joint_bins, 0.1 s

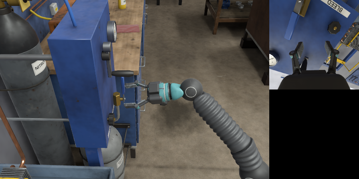R joints 8 0 53 31 55 126, 595 24 1136, 93 30 -21, -36 80 -48, 68. Torso joints 45. Camera 242 635 1711, 37 -70 -61, -89 -45 -3

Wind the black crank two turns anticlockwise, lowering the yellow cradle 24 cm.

127 128 128 127 128 131 181 128
